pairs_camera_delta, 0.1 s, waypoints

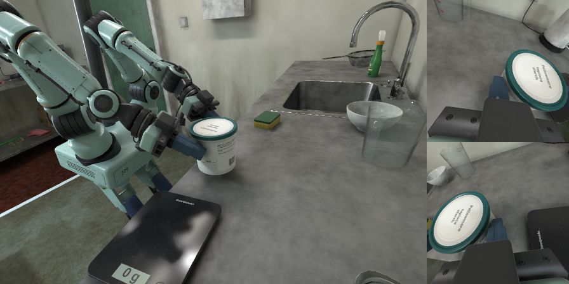R -32 24 535, 88 46 10, -23 61 -76, 0. L 26 -33 630, 65 69 -33, -66 28 -70, 0. Camera 1284, -9 -87 -48

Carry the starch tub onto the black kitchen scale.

R: position x=+2 y=-6 z=-1 rotation rx=+0.4 ry=-0.4 rz=+0.0 grip=+1 | L: position x=-2 y=-4 z=-5 rotation rx=-0.1 ry=+0.5 rz=+0.3 grip=+1
